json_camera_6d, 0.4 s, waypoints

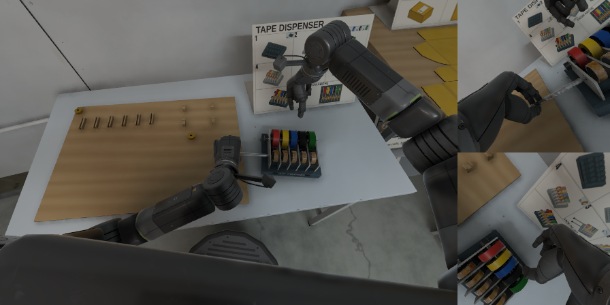R 212 -135 638, 16 81 57, -18 -54 82, 29, tips 15 17 124, 15 78 126, 6 44 74, -10 40 66, -21 39 59. L 18 1 645, 6 13 99, -2 99 -13, 5, tips 15 -35 124, 25 -55 126, 6 -56 125, -10 -43 56, -22 -41 51. Base. Head 7 58. Camera 622, -1 -50 -87
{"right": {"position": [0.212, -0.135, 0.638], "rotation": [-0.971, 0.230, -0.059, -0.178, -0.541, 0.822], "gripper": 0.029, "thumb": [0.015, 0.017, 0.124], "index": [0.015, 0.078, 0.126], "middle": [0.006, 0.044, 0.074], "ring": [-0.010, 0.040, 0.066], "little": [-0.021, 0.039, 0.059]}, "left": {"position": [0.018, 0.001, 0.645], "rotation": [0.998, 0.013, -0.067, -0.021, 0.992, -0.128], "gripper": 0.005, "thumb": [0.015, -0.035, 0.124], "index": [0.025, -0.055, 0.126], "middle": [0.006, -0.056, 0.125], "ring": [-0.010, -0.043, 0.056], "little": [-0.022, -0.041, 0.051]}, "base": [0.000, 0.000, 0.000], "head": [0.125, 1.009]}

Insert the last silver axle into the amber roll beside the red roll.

{"right": {"position": [0.212, -0.135, 0.638], "rotation": [-0.972, 0.229, -0.060, -0.178, -0.541, 0.822], "gripper": 0.029, "thumb": [0.015, 0.017, 0.124], "index": [0.014, 0.077, 0.125], "middle": [0.006, 0.044, 0.075], "ring": [-0.010, 0.040, 0.066], "little": [-0.022, 0.039, 0.060]}, "left": {"position": [0.054, 0.002, 0.643], "rotation": [0.998, 0.013, -0.068, -0.022, 0.991, -0.129], "gripper": 0.000, "thumb": [0.017, -0.052, 0.118], "index": [0.022, -0.044, 0.122], "middle": [0.006, -0.049, 0.123], "ring": [-0.011, -0.042, 0.056], "little": [-0.021, -0.041, 0.051]}, "base": [0.000, 0.000, 0.000], "head": [0.122, 1.008]}
